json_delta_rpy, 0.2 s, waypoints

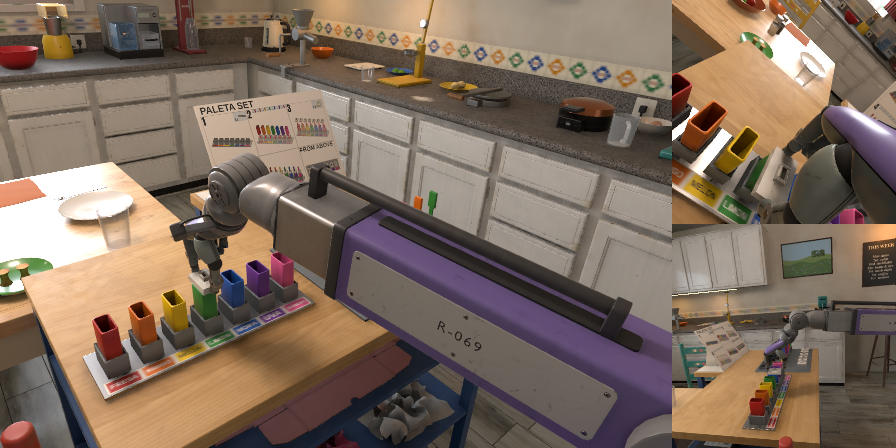R 693 145 133, -1 0 -100, 100 3 -1, 26, tips 14 15 122, 15 79 123, 7 33 70, -8 29 64, -17 31 56. Base. Camera 39 409 589, 68 -57 -46, -62 -78 4

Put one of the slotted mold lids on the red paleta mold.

{"arm": {"position": {"x": 13.8, "y": 65.7, "z": 10.0}, "rotation": {"roll": 0.1, "pitch": -0.4, "yaw": 0.8}, "grip": 0.12, "thumb": {"thumb_x": 1.2, "thumb_y": 20.5, "thumb_z": -4.1}, "index": {"index_x": 2.1, "index_y": -18.0, "index_z": -1.8}, "middle": {"middle_x": 0.0, "middle_y": 0.1, "middle_z": 0.1}, "ring": {"ring_x": -0.1, "ring_y": 0.0, "ring_z": -1.0}, "little": {"little_x": 0.6, "little_y": -0.2, "little_z": 1.3}}, "base": {"forward": 0.0, "left": 0.6, "turn_left": 0.0}}
